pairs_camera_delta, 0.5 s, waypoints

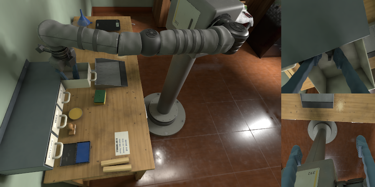R -11 -511 776, -7 56 83, -33 -80 51, 124. L -318 -67 738, -7 55 83, 43 -74 53, 26. Camera 1617, 7 -55 -83

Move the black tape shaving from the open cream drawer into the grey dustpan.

R: position x=+0 y=+0 z=+0 | L: position x=+0 y=+1 z=+0 rotation rx=+0.1 ry=-0.4 rz=+0.2 grip=-16
